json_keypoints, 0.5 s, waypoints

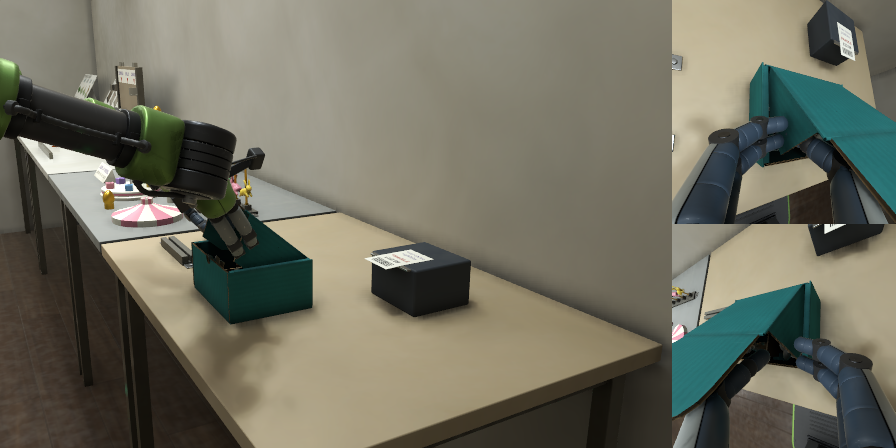R 420 -35 135, 49 44 -75, 13 -89 -44, 27, tips 0 -24 146, 12 19 146, -12 20 146. L 446 123 113, 49 -45 -75, -13 -89 44, 0, tips 0 11 144, 12 -4 141, -12 -6 144. Base. Camera 101 -868 382, 49 83 -25, 86 -50 0
{"right": {"points": [361.1, -87.9, 224.5, 417.0, -13.8, 145.0, 423.0, -55.6, 124.1], "thumb": [0.0, -24.3, 145.7], "index": [11.5, 19.5, 146.3], "middle": [-11.5, 20.4, 146.5]}, "left": {"points": [387.0, 177.3, 202.5, 444.5, 114.5, 117.4, 447.2, 132.2, 108.5], "thumb": [0.0, 10.5, 143.9], "index": [11.5, -4.5, 141.3], "middle": [-11.5, -6.3, 144.1]}, "base": [0.0, 0.0, 0.000]}

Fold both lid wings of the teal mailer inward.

{"right": {"points": [340.0, -103.1, 257.2, 395.0, -37.0, 170.6, 406.6, -77.9, 158.1], "thumb": [0.0, -21.8, 145.7], "index": [11.5, 19.2, 146.7], "middle": [-11.5, 20.0, 146.4]}, "left": {"points": [388.1, 177.4, 201.9, 445.0, 114.1, 116.8, 447.7, 131.7, 107.8], "thumb": [0.0, -11.4, 132.0], "index": [11.5, 12.5, 132.3], "middle": [-11.5, -0.3, 142.1]}, "base": [-0.2, 0.0, 0.000]}
